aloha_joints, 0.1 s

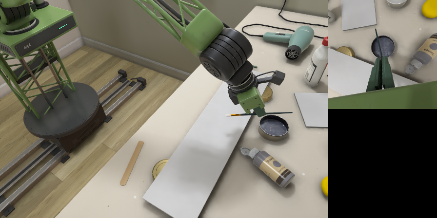R joints 1 64 56 -151 -39 -56, 1220 46 74, 41 29 -86, 58 -82 0, 4. Torso joints 569. Camera 1303 -466 603, -46 52 -72, 81 58 -9
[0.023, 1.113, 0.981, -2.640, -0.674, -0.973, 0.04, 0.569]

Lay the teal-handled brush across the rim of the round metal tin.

[0.008, 1.182, 0.834, -2.679, -0.729, -0.906, 0.00, 0.569]
